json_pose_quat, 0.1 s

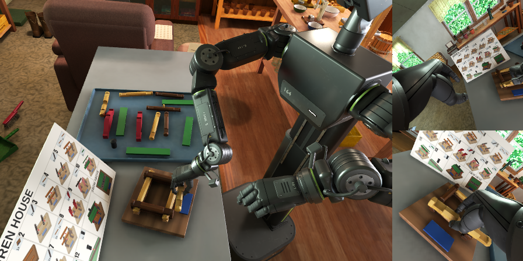R 546 2 96, 9 14 -99, 86 -52 0, 7, tips 13 26 104, 13 53 105, 5 38 52, -8 35 47, -18 35 43. L 508 220 374, 19 -21 -96, -92 32 -25, 18, tips 13 -18 104, 13 -61 105, 5 -37 62, -8 -34 56, -18 -33 50. Base. Camera 783 375 861, -40 -57 -72, -87 47 11
{"right": {"position": [0.546, 0.002, 0.096], "rotation": [0.040, -0.868, -0.489, -0.075], "gripper": 0.007, "thumb": [0.013, 0.026, 0.104], "index": [0.013, 0.053, 0.105], "middle": [0.005, 0.038, 0.052], "ring": [-0.008, 0.035, 0.047], "little": [-0.018, 0.035, 0.043]}, "left": {"position": [0.508, 0.220, 0.374], "rotation": [0.017, -0.567, 0.811, -0.143], "gripper": 0.018, "thumb": [0.013, -0.018, 0.104], "index": [0.013, -0.061, 0.105], "middle": [0.005, -0.037, 0.062], "ring": [-0.008, -0.034, 0.056], "little": [-0.018, -0.033, 0.050]}, "base": [0.000, 0.000, 0.000]}

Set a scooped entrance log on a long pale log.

{"right": {"position": [0.547, 0.004, 0.095], "rotation": [0.039, -0.868, -0.490, -0.075], "gripper": 0.000, "thumb": [0.013, 0.035, 0.102], "index": [0.015, 0.043, 0.102], "middle": [0.005, 0.037, 0.053]}, "left": {"position": [0.509, 0.222, 0.374], "rotation": [0.017, -0.567, 0.811, -0.144], "thumb": [0.013, -0.019, 0.104], "index": [0.012, -0.061, 0.105]}, "base": [0.017, 0.042, -0.086]}
